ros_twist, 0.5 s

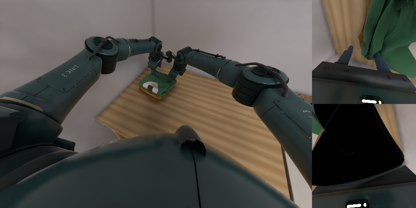R 669 47 847, 41 21 -89, 88 -36 32, 63. L 711 168 845, 36 4 -93, -88 34 -33, 63. Base. Head 14 53. Camera 102 18 1275, 59 15 -79, 25 -97 0

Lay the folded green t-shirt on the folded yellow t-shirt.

right_twist: {linear: {x: 0.011, y: -0.004, z: 0.006}, angular: {x: -0.01, y: -0.02, z: 0.00}}
right_gripper: {position: 0.070}
left_twist: {linear: {x: 0.010, y: -0.003, z: 0.007}, angular: {x: -0.01, y: -0.03, z: 0.00}}
left_gripper: {position: 0.070}
cmd_vel: {linear: {x: 0.000, y: 0.000}, angular: {z: 0.000}}
head: {pan: 0.00, tilt: 0.00}
